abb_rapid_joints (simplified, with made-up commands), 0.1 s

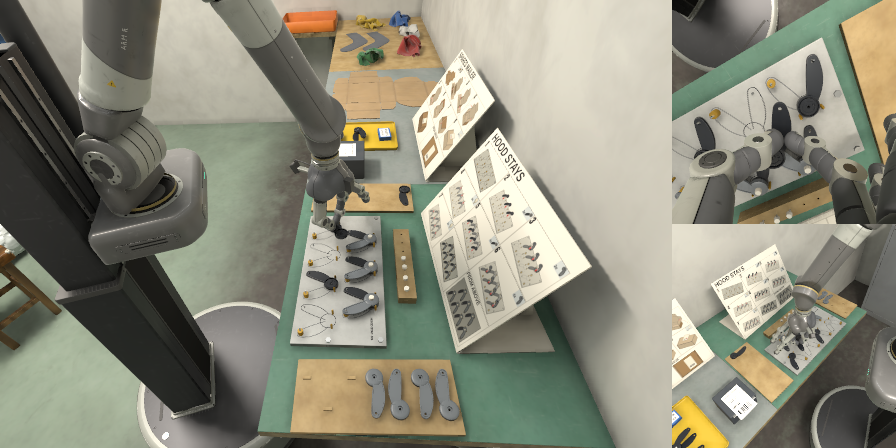R joints 25 23 21 134 -23 28 -39, 446 -35 887, 3 2 -100, 77 64 4, 0, tips 0 -13 176, 30 111 168, 0 11 178, -30 110 168. Torso joints 770. Base. Camera 307 -674 1485, 16 71 -68, 96 -27 -6
MoveAbsJ [25.1,22.5,20.5,133.6,-22.6,28.1,-39.3], v10, fine, tool0;
g_MoveTo 0.3;
Set_thumb [0.0,-12.9,176.0];
Set_index [30.3,110.7,167.8];
Set_middle [0.0,10.7,178.2];
Set_ring [-30.3,110.1,167.7];
Set_torso [770.0];
Set_base [0.0,0.0,0.0];

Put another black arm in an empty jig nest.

MoveAbsJ [28.0,23.2,20.3,137.2,-24.1,23.8,-43.8], v300, fine, tool0;
g_MoveTo 0.0;
Set_thumb [0.0,-11.3,175.0];
Set_index [30.3,111.2,167.7];
Set_middle [0.0,6.8,176.6];
Set_ring [-30.3,110.2,167.7];
